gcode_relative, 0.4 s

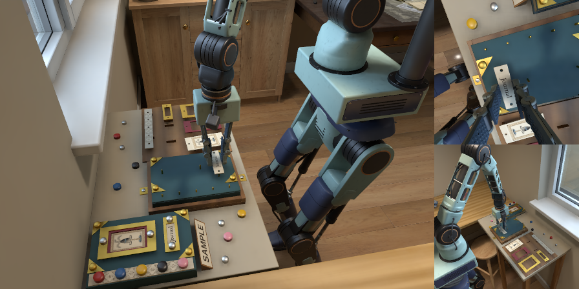R 385 128 72, 0 0 -100, 100 -2 0, 23. Base. Camera 509 729 632, -16 -75 -65, -98 21 0

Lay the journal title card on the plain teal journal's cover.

G91 G1 X-0.1 Y0.2 Z-12.8 A0.0 B0.0 C0.0 S18.5
